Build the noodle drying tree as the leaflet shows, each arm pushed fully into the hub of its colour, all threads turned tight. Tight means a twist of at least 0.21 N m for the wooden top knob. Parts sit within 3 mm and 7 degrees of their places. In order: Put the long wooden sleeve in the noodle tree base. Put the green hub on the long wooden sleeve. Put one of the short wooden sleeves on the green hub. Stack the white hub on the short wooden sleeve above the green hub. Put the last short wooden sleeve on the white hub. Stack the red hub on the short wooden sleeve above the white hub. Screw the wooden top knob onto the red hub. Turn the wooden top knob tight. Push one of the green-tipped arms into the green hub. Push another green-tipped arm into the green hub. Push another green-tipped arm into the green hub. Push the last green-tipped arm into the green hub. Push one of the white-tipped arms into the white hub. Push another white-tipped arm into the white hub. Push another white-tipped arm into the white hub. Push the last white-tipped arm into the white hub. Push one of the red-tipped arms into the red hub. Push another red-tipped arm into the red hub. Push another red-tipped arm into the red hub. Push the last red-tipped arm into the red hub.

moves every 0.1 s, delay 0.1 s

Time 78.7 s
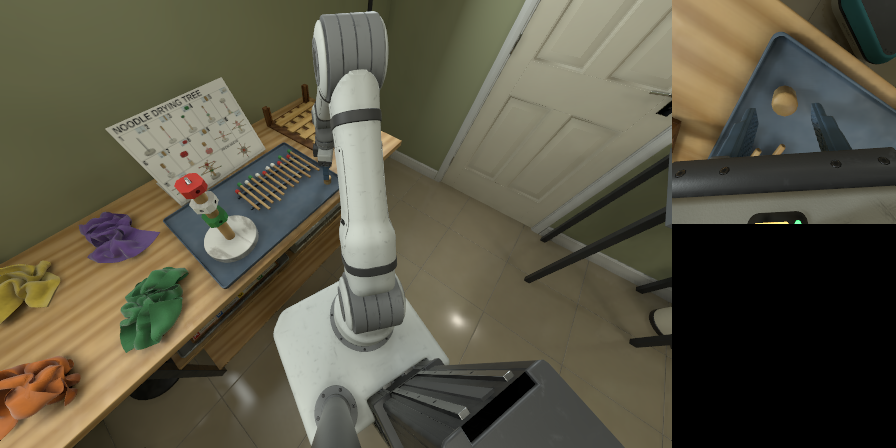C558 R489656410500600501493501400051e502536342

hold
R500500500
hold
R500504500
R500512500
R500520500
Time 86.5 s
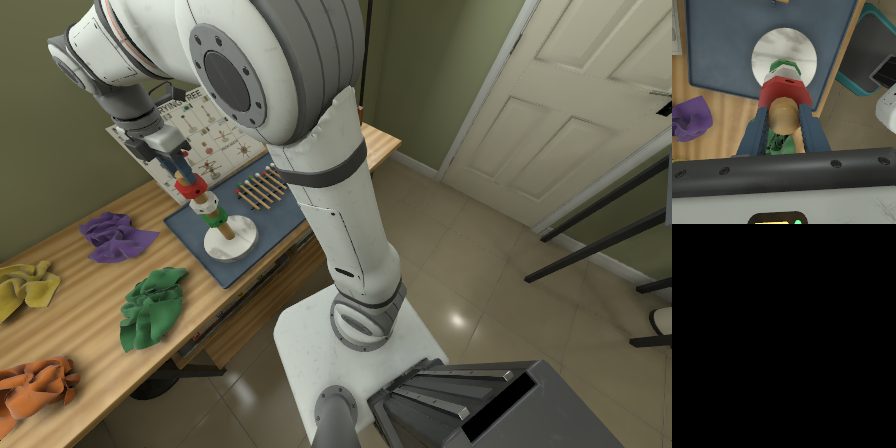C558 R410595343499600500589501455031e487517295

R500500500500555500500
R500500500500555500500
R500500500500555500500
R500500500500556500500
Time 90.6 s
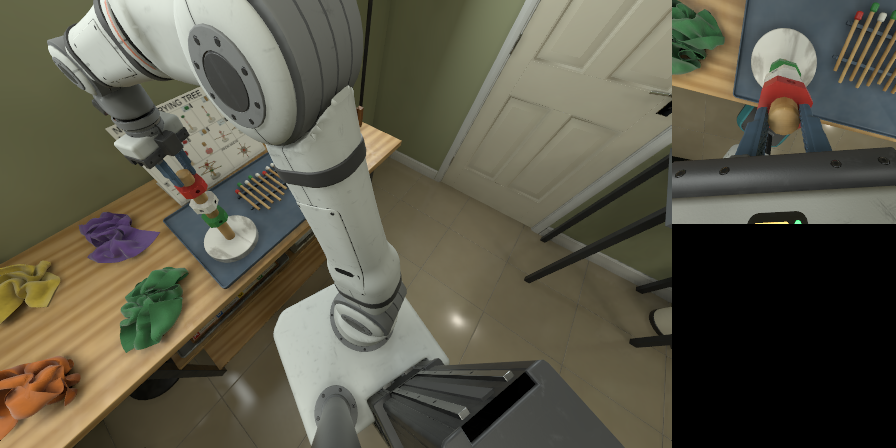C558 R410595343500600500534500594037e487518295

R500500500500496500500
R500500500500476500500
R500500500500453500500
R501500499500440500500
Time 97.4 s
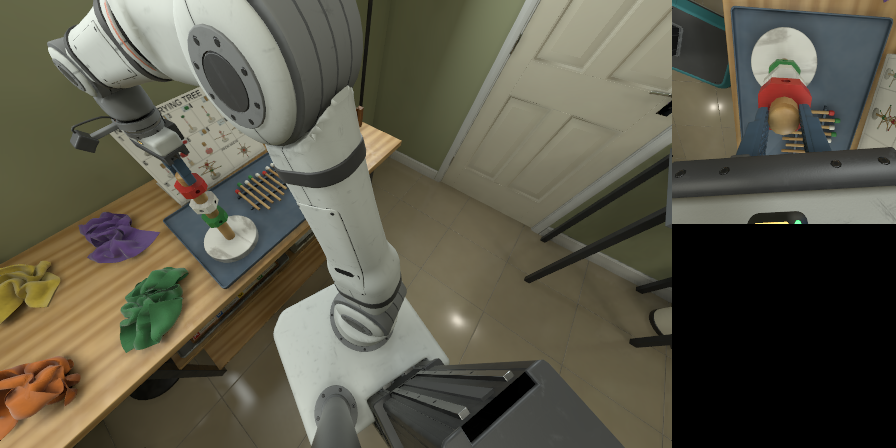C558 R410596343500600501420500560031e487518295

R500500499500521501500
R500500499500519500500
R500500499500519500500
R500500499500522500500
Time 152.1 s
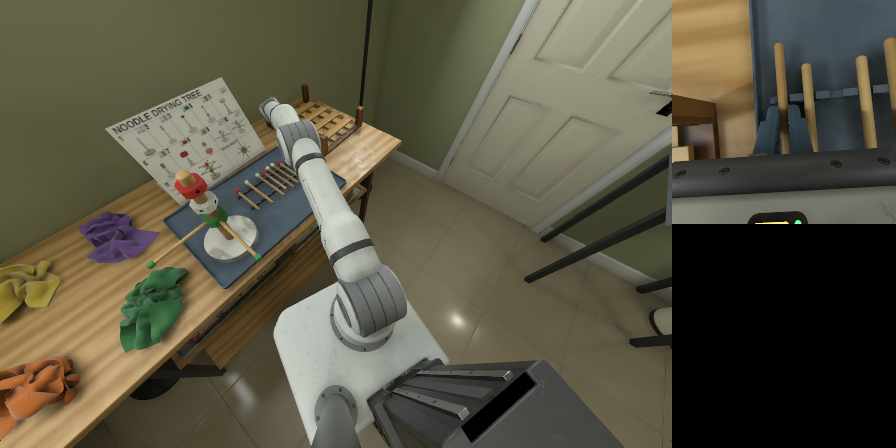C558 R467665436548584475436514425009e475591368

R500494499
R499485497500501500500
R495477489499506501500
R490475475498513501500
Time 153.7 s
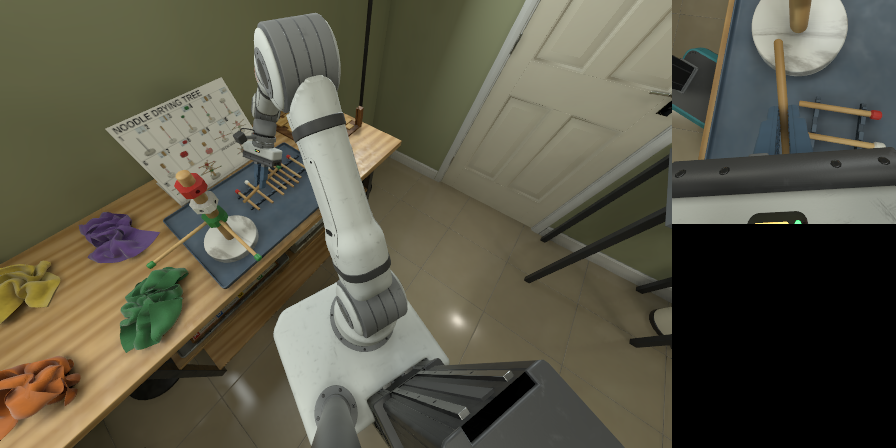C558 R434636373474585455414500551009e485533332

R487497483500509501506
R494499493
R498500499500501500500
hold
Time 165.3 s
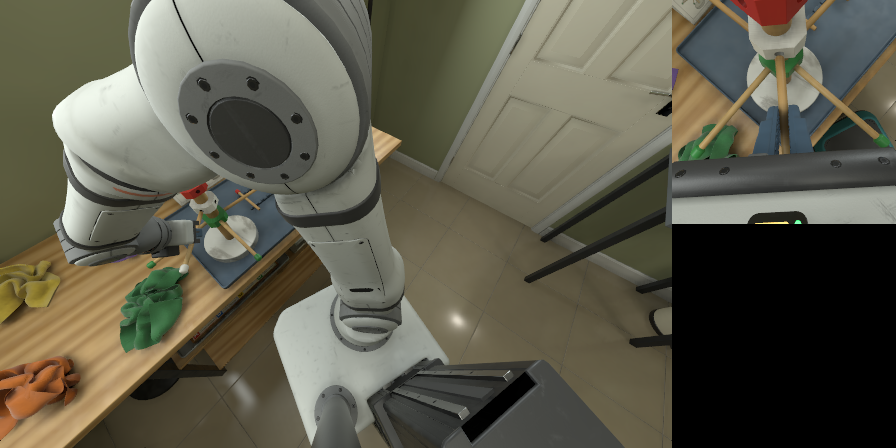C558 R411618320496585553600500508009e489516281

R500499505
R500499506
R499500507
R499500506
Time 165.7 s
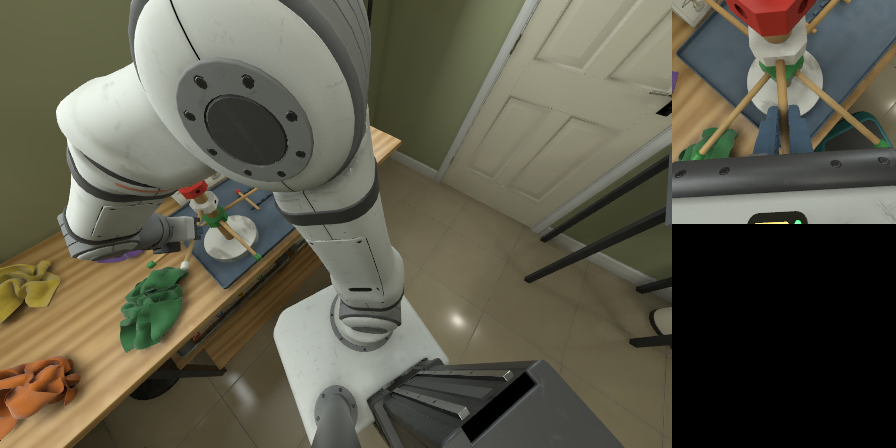C558 R411618322496585553600500508009e489516282

R500500505
R500500504
R500500503
R500499502
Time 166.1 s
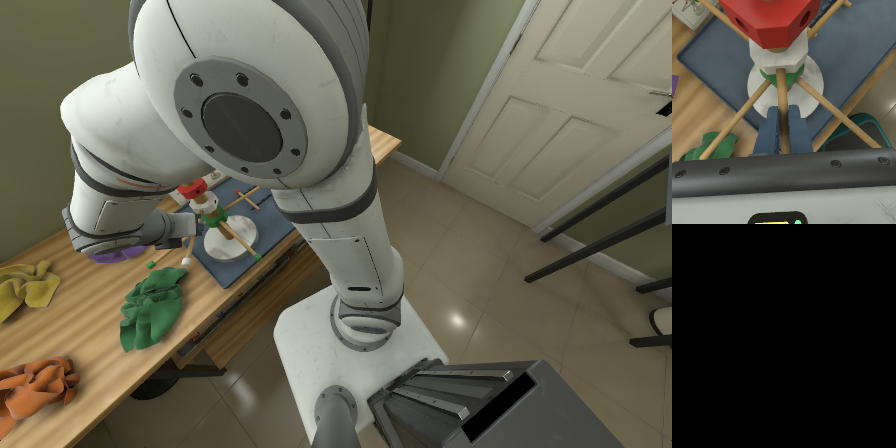C558 R411618325496585553600500508009e489516282

R500499502
hold
R500500501
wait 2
R500500501501500500507
hold
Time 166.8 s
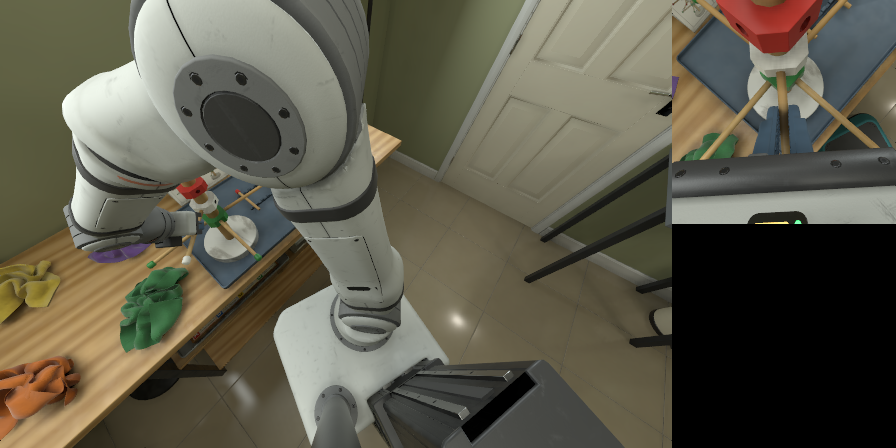C558 R411618325496585553600500508009e489516283

hold
hold
hold
hold
R500497500
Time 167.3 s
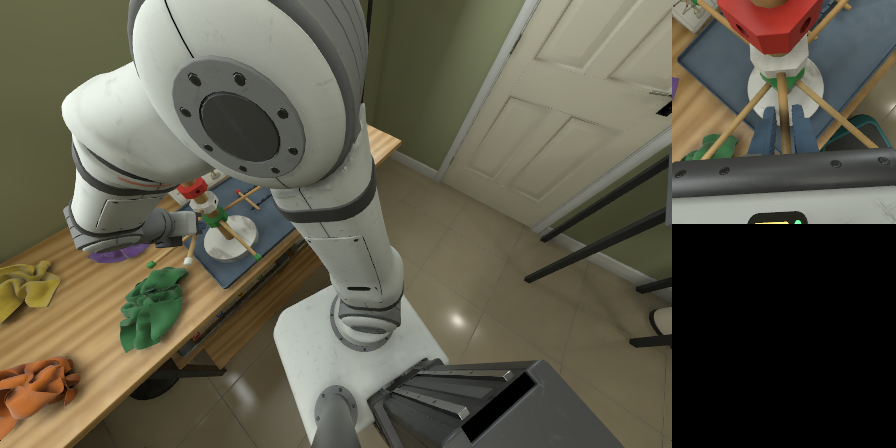C558 R411618325496584554600500508016e489516282

R500489500
R503482501499502501500
R514481504499509501500
R529485510499518500500
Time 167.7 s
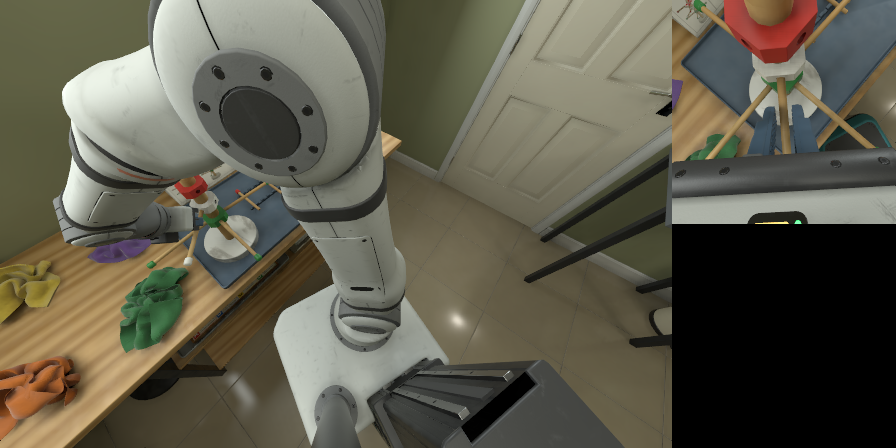C558 R412613326496585553600501506016e491515282

R545489519498529500500
R557492527497537500500
R559495537497542501500
R552499546497542501500
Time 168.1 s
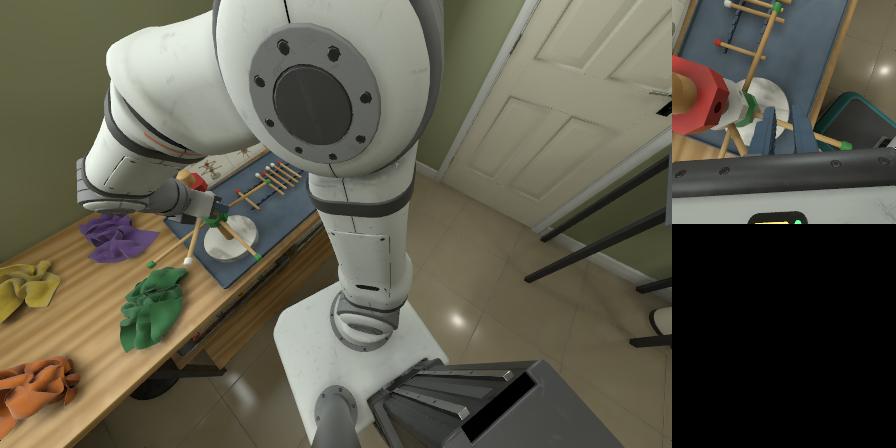C558 R431609334517586547593501464016e498514283

R537504555497540501500
R524510561498538501500
R511515564499535501500
R503520565500533500500
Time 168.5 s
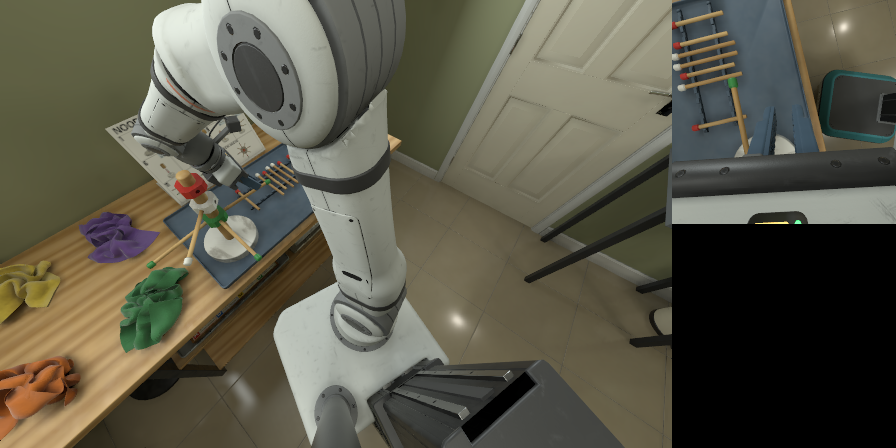C558 R445611356537589528560500420016e493515292

R496525563500533500500
R491531560500534499500
R488537555501537498500
R487544550501541497500
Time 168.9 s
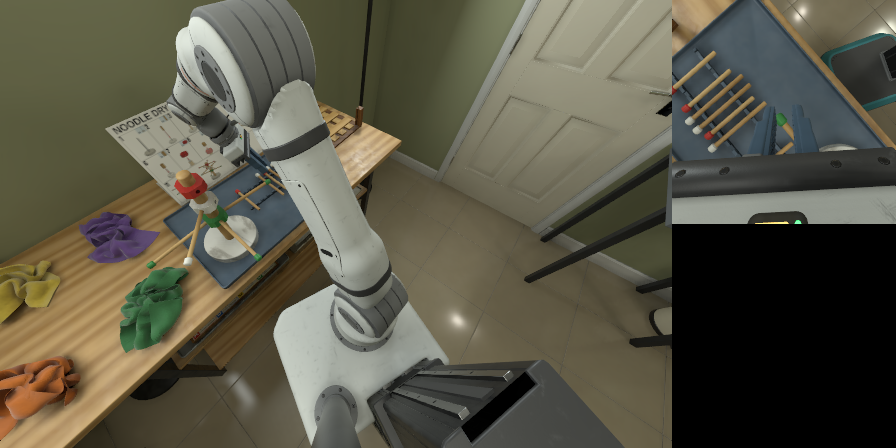C558 R443622381546589507517499401016e477527314

R487550542500545497500
R487555534500545497500
R489554524499540496500
R491549516499532497500
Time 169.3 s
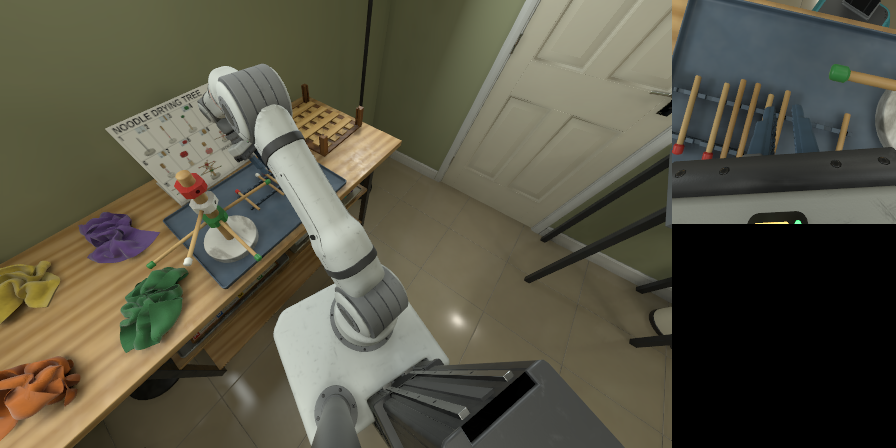C558 R438642397545586478456500410016e465551340

R495539508499520498500
R498527503500510500500
R499514500
hold
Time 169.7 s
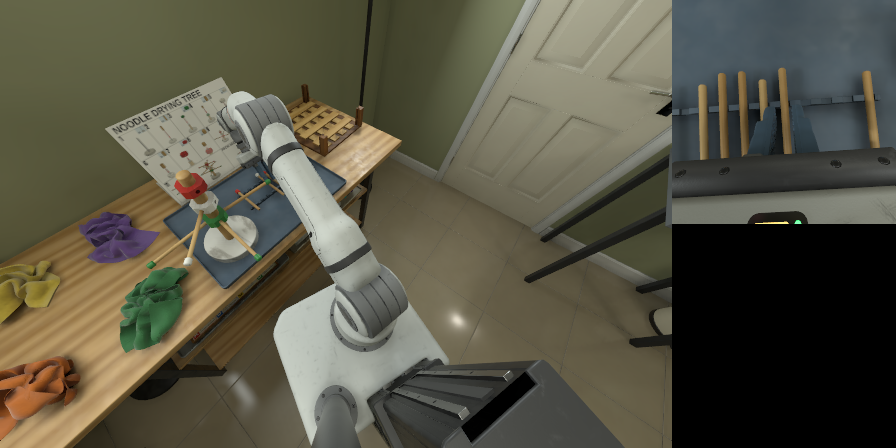C558 R436657400540585465434500425016e462568352

hold
hold
R500507500
R500515500
R500520500
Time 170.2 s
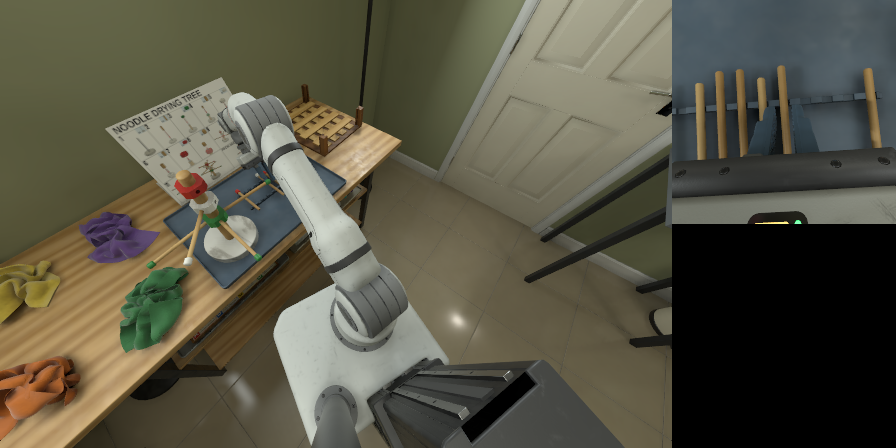C558 R436658401539585466435500424016e462569352

R500517500
R501511500
hold
hold
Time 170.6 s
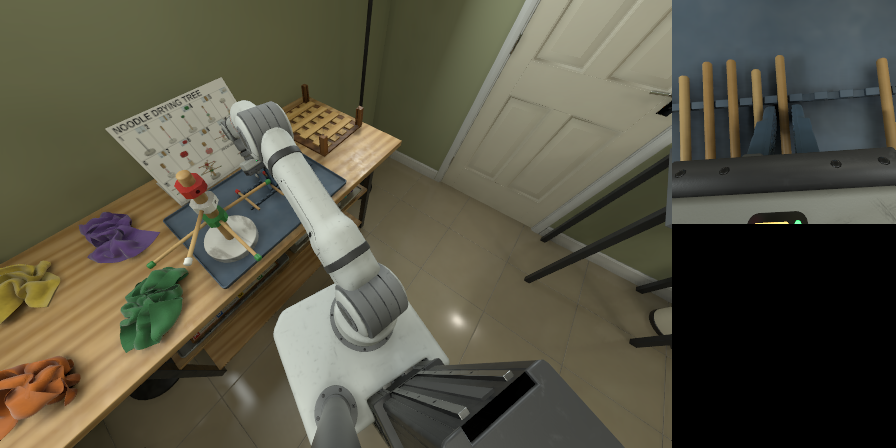C558 R436665401540585466435500424016e461573353

hold
R500499499500500500496
hold
hold
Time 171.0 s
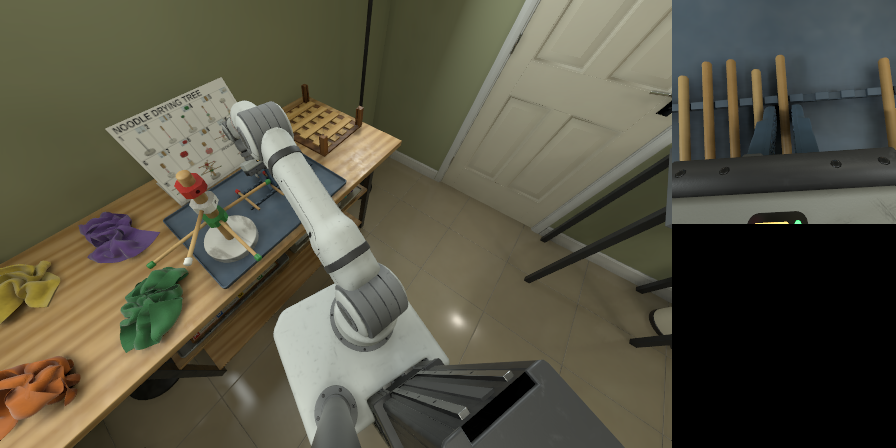C558 R436665400540585466435500424012e461573353

R500500500500500500497
hold
R500500500500500500497
hold
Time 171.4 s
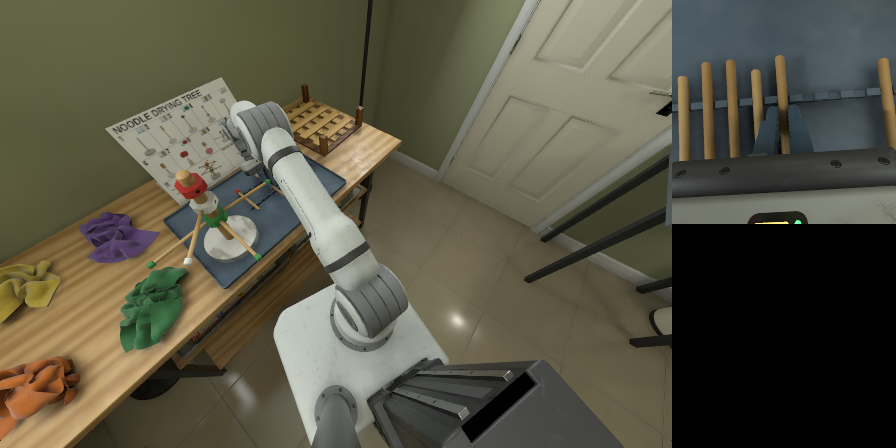C558 R436665400540585466435500424010e461572354

hold
R500494500
R499482500500499500500
R492469496501495500500
R481461490501490501500
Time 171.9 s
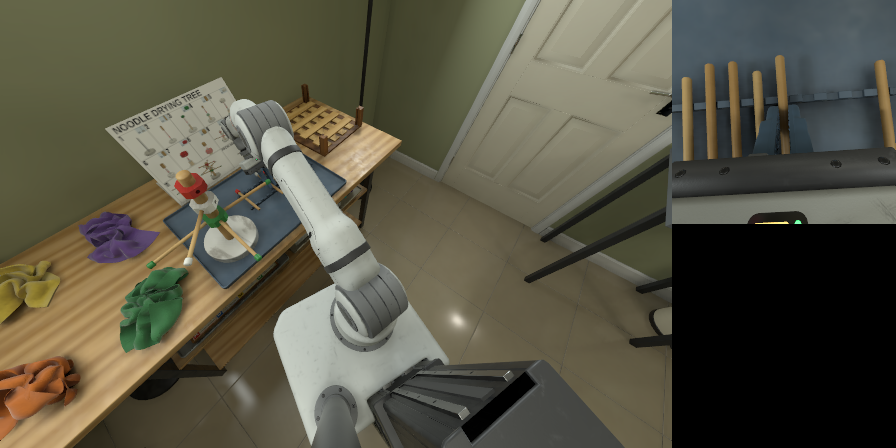C558 R436662400540585466435500424009e461571353

R470457484501485502500
R463456480502481502500
R458458476502480502500
R454462473501482503500
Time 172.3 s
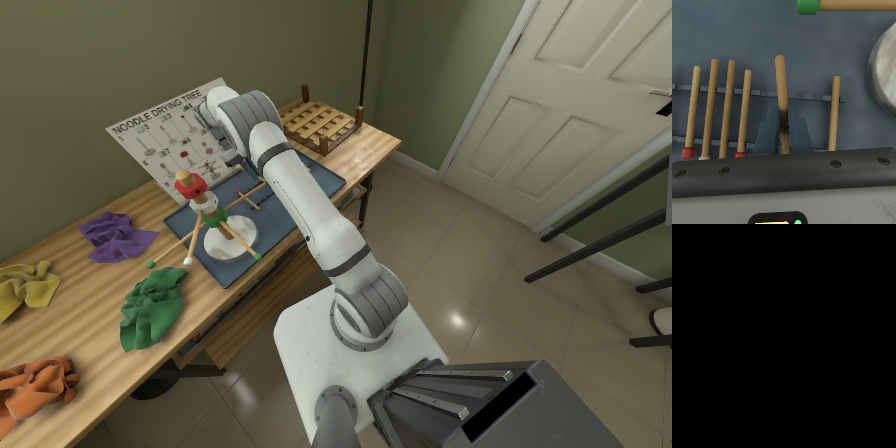C558 R425645395544587476451500413009e457562344

R453467471500485503500
R452471469500489502500
R452475464501492501500
R453480459500494501500
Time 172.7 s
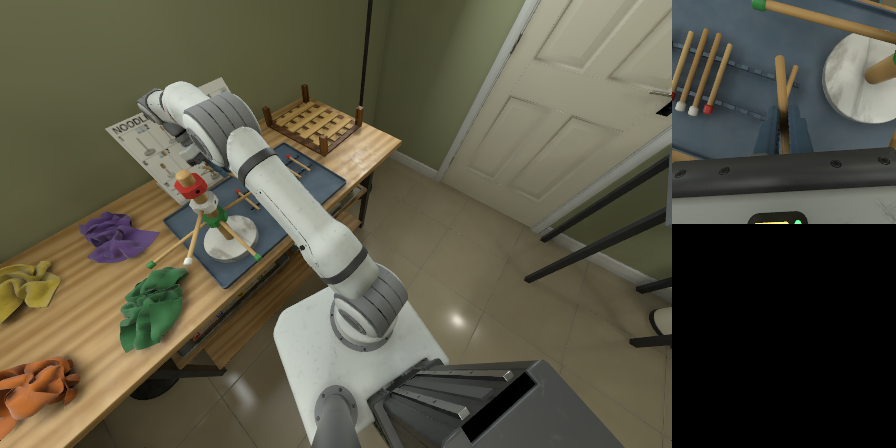C558 R406631384545588487471500404009e449559333

R458484453500494500500
R464486449499492499500
R470487446499489497500
R477488446499486496500
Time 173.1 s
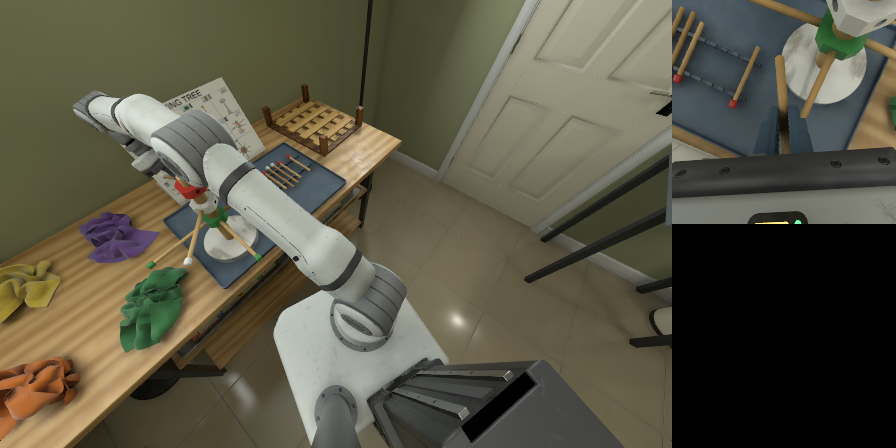C558 R389624365546588491481500402009e441561323

R485489451500485496500
R493490459500486497500
R502492472500489498500
R510496485500493498500
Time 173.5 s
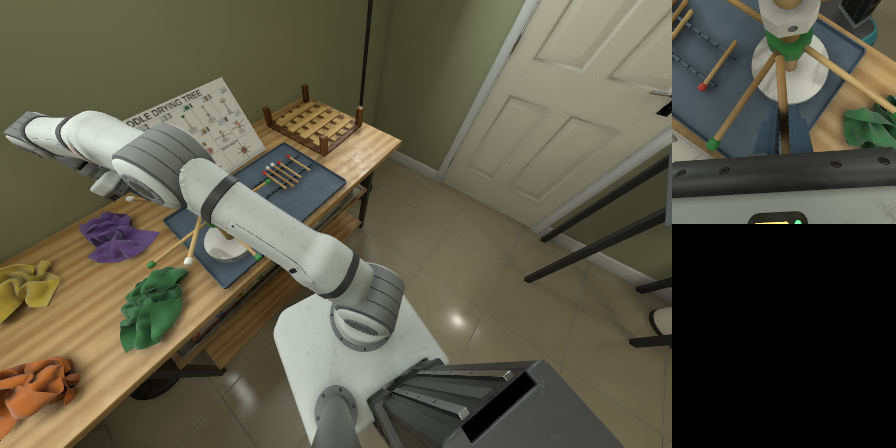C558 R381619345551586501501501400009e437557310

R512499495499496499500
hold
R502500500
hold
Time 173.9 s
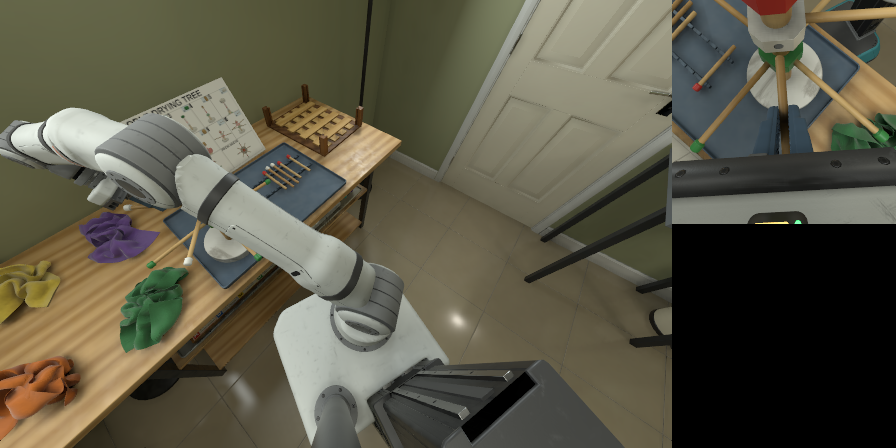C558 R385618341552585504508500400009e439552307

hold
R501499500
R503499501
R506499501500501500500
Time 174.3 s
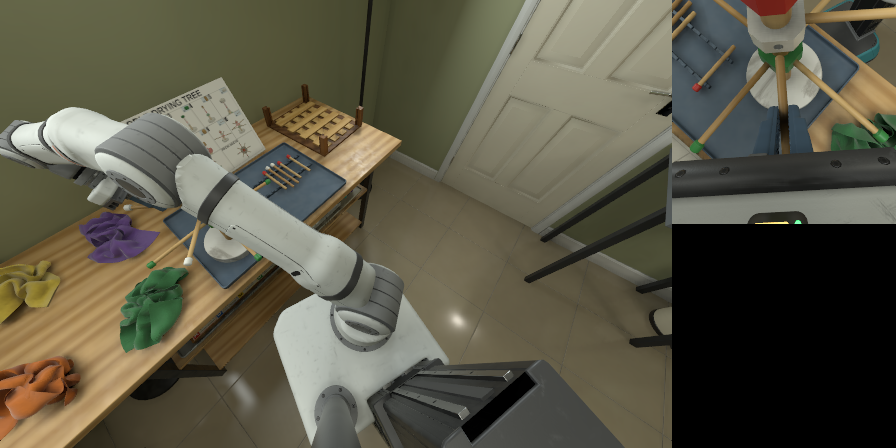C558 R385618341553585504508500400009e439552307

R506499501
R505499500
R504500500
R505500500
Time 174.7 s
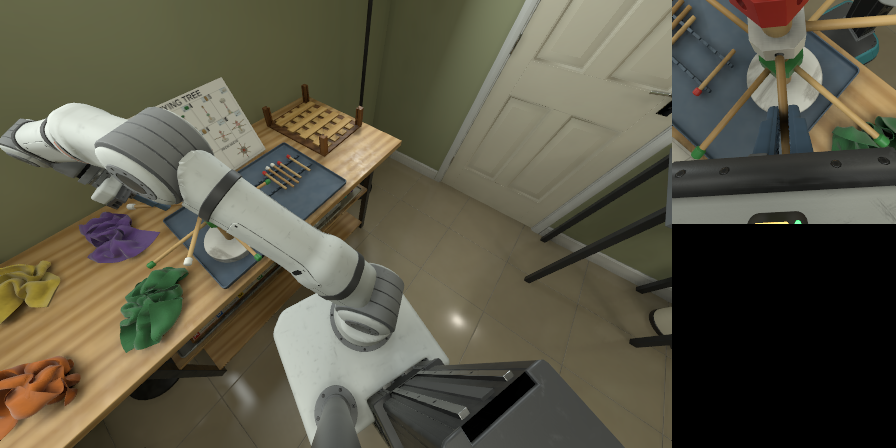C558 R387618341553585504507500400009e441550307

R506500501
R506500500
R506499500
R506499500
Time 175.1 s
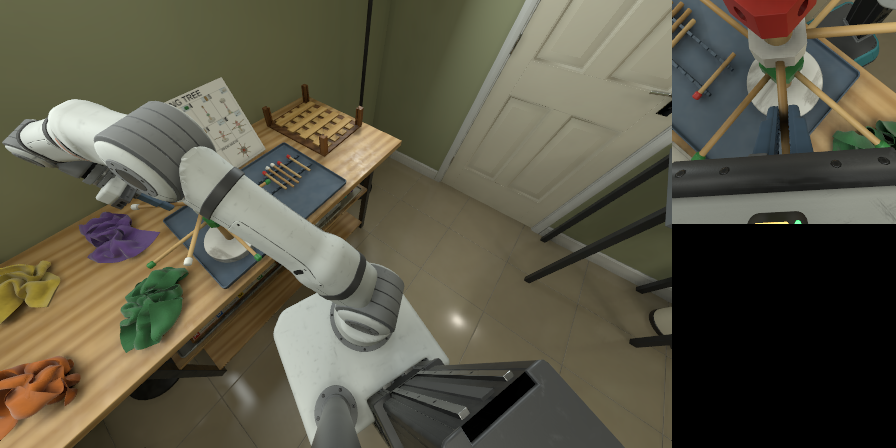C558 R389618342553585504507500400009e442548306

R506500501
R505500501
hold
R502499500
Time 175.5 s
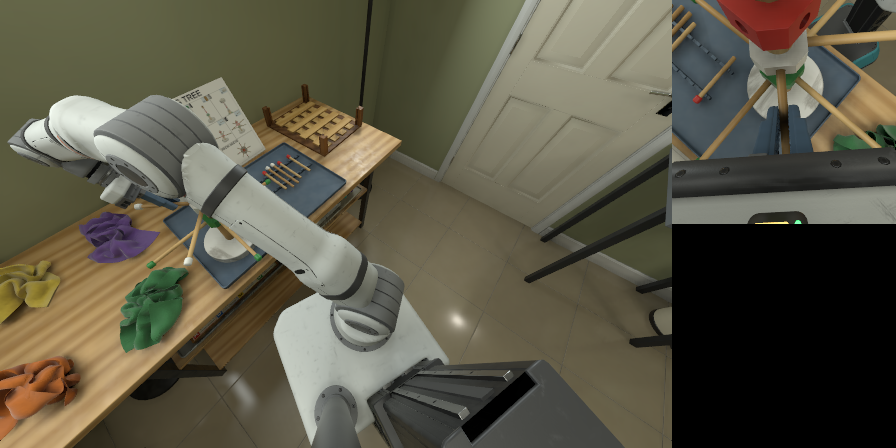C558 R392618342553585504507500400009e444546306

R502500500
R502500500
hold
hold
R501500500
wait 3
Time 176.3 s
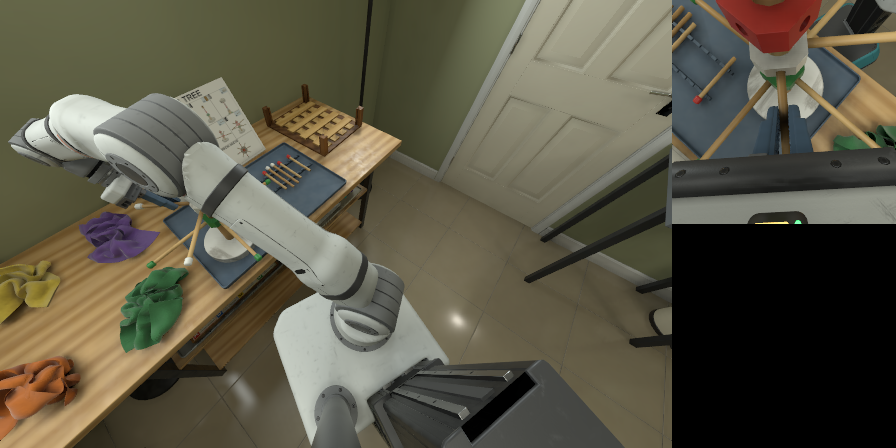C558 R392618342552585504507500400009e445546306

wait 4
R500500500500500500507
R501500500
hold
R501499500
hold
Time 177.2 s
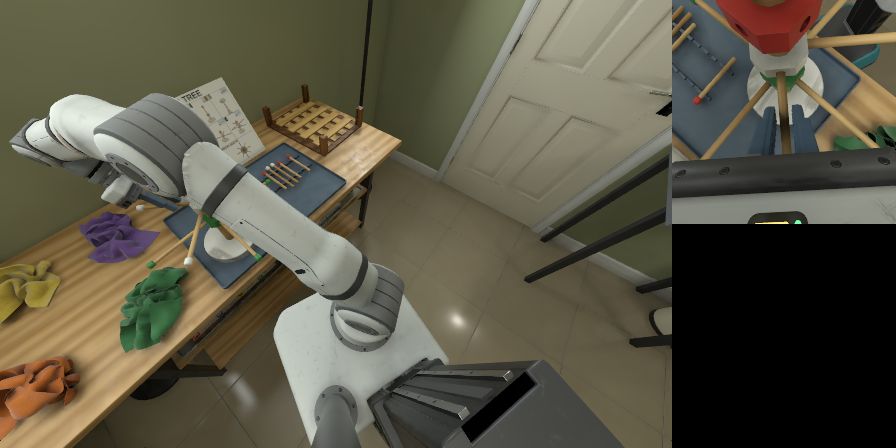C558 R392618342552585504507500400016e445546306

hold
R500499500
R500492500
R501483500
R503481509
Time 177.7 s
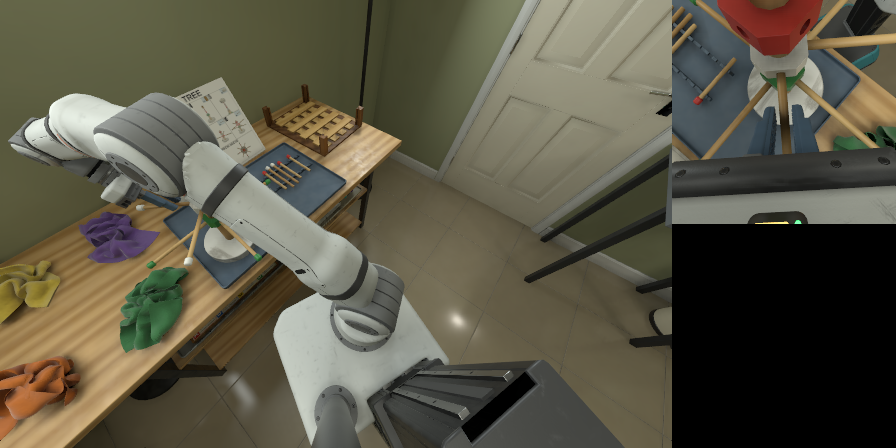C558 R392617342553585504507500400016e445545306

R505485521500501500500
R510492540500503501500
R516497554500504502500
R524505560500508502500
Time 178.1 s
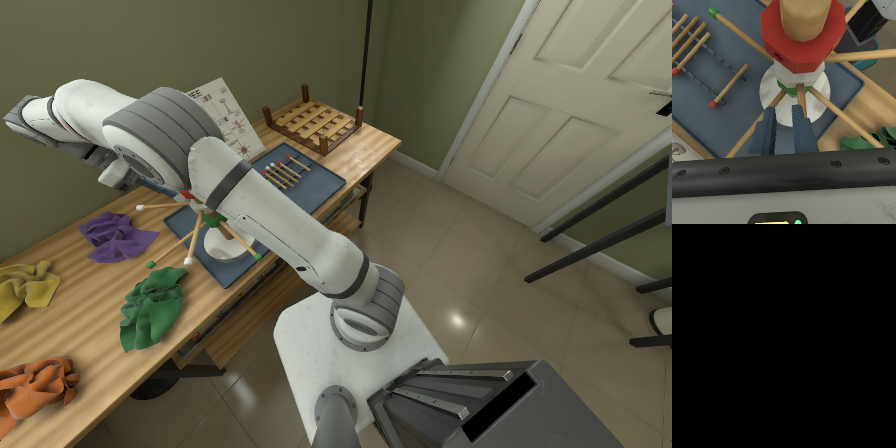C558 R394611350552585503506500400016e447545310

R530513558500513501500
R535523552500517501500
R539529546501520501500
R541533541501522500500
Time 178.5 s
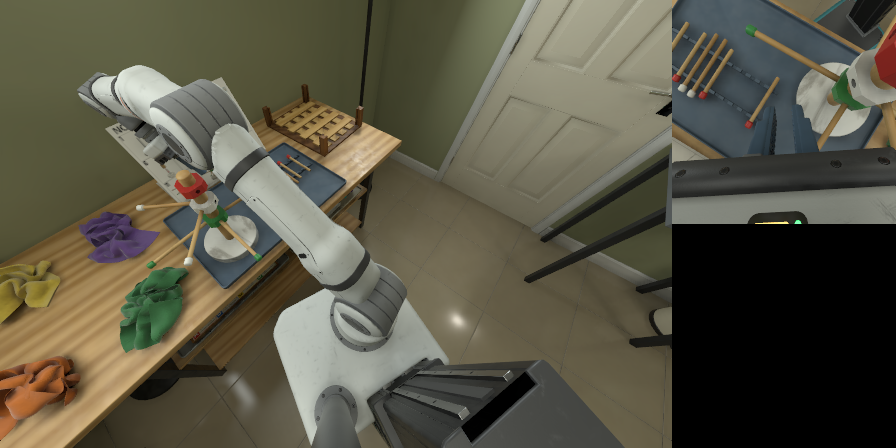C558 R406616373550586494489500401016e451549324

R542537538500523499500
R542539537500521499500
R542539537500519499500
R541538537500517499500
